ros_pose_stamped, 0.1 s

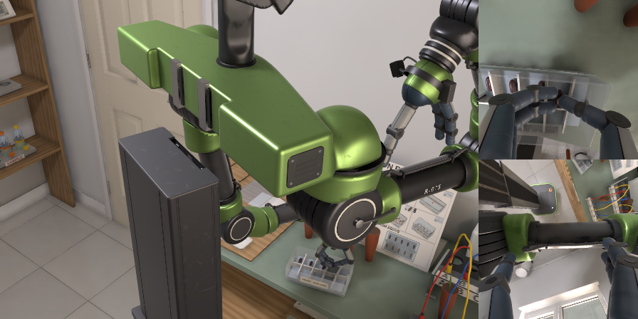R 245 -237 1645, 0 0 -100, 100 0 0, 126, tips 0 -75 146, 12 74 147, -12 74 147. L 518 200 888, -1 0 -100, 57 -82 -1, 1, tips 0 9 129, 12 -9 131, -12 -9 131. Base. Camera -432 -760 2128, 45 72 -54, 85 -53 0
right_pose: {position: {x: 0.2445, y: -0.2368, z: 1.6447}, orientation: {x: -0.707, y: -0.707, z: 0.001, w: 0.001}}
right_gripper: {position: 0.1261}
right_thumb: {thumb_x: 0.0000, thumb_y: -0.0749, thumb_z: 0.1456}
right_index: {index_x: 0.0115, index_y: 0.0736, index_z: 0.1467}
right_middle: {middle_x: -0.0115, middle_y: 0.0736, middle_z: 0.1467}
left_pose: {position: {x: 0.5177, y: 0.1999, z: 0.8880}, orientation: {x: -0.954, y: -0.299, z: 0.002, w: 0.002}}
left_gripper: {position: 0.0013}
left_thumb: {thumb_x: 0.0000, thumb_y: 0.0094, thumb_z: 0.1294}
left_index: {index_x: 0.0115, index_y: -0.0090, index_z: 0.1307}
left_middle: {middle_x: -0.0115, middle_y: -0.0091, middle_z: 0.1309}
base: {forward: 0.0000, left: 0.0000, turn_left: 0.000}

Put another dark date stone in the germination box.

right_pose: {position: {x: 0.2444, y: -0.2369, z: 1.6447}, orientation: {x: -0.707, y: -0.707, z: 0.001, w: 0.001}}
left_pose: {position: {x: 0.5182, y: 0.2005, z: 0.8827}, orientation: {x: -0.954, y: -0.299, z: 0.001, w: 0.002}}
left_gripper: {position: 0.0000}
left_thumb: {thumb_x: 0.0000, thumb_y: 0.0089, thumb_z: 0.1298}
left_index: {index_x: 0.0115, index_y: -0.0063, index_z: 0.1290}
left_middle: {middle_x: -0.0115, middle_y: -0.0079, middle_z: 0.1305}
base: {forward: -0.0001, left: 0.0000, turn_left: 0.001}
